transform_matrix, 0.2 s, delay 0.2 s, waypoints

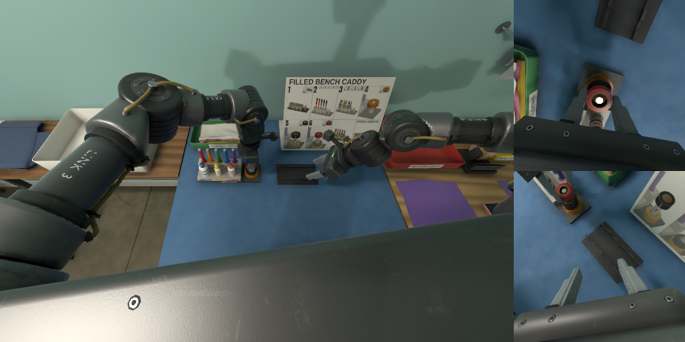R 435 -259 132, 30 40 -87, 80 -60 0, 62. L 524 -47 77, 0 0 -100, -100 6 0, 41. Camera 117 -10 705, 51 -7 -86, -14 -99 0
right matrix: 0.521 0.799 0.300 0.435 0.692 -0.601 0.400 -0.259 0.500 -0.001 -0.866 0.132; gripper: 0.062
left matrix: -0.063 -0.998 -0.003 0.524 -0.998 0.063 0.003 -0.047 -0.003 0.003 -1.000 0.077; gripper: 0.041

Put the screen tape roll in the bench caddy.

right matrix: 0.520 0.800 0.300 0.436 0.692 -0.601 0.400 -0.259 0.500 -0.001 -0.866 0.132
left matrix: -0.071 -0.997 -0.002 0.524 -0.997 0.071 0.003 -0.047 -0.003 0.002 -1.000 0.073; gripper: 0.031
